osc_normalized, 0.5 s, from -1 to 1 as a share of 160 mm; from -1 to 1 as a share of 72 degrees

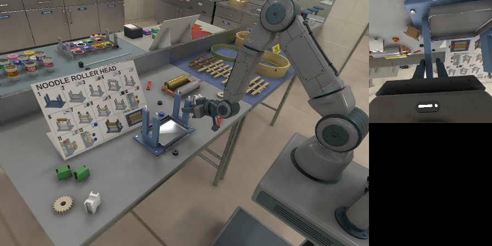R 604 19 124, 87 -2 -50, 2 100 1, 28. Base. Camera 130 714 717, 44 -64 -63, -76 -64 12

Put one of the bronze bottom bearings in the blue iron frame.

[-0.156, -0.146, 0.486, 0.017, 0.038, -0.035, 0.00, 0.000, 0.000, 0.000]
